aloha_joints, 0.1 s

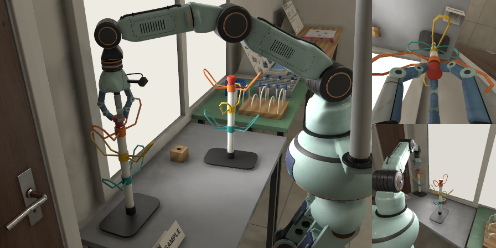R joints -19 47 45 -2 83 -39, 621 209 374, 0 0 -100, 54 84 1, 29, tips 0 -22 146, 20 10 146, -19 11 145. Torso joints 305. Base. Camera 217 1193 830, 18 -89 -43, -98 -18 -4
[-0.327, 0.822, 0.780, -0.030, 1.441, -0.672, 0.20, 0.000, -0.022, 0.146, 0.020, 0.010, 0.146, -0.019, 0.011, 0.145, 0.305, 0.000, 0.000, 0.000]

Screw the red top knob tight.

[-0.329, 0.827, 0.772, -0.032, 1.445, -0.208, 0.09, 0.000, -0.010, 0.140, 0.002, 0.002, 0.137, -0.005, 0.003, 0.138, 0.305, 0.000, 0.000, 0.000]
